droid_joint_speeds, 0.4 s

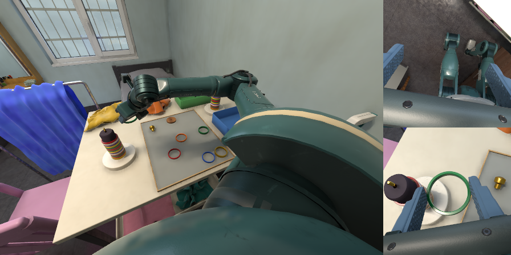R joints 84 59 -80 119 -128 69 57, 540 -220 197, 70 9 -71, 13 -99 1, 57. L joints -18 136 45 112 136 -88 47, 351 225 344, 0 0 -100, 0 -100 0, 110. Torso joints 356. Base. Head -50 41. Camera 84 -65 492, 49 -58 -65, -76 -65 0

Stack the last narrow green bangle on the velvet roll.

[0.10, -0.49, -0.04, -0.30, 0.15, -0.09, -0.25, 0.54, 0.01, 0.01, 0.01, -0.02, 0.01, -0.02, 0.00, 0.00, -0.008, 0.000, 0.000, 0.000, 0.00, 0.00]
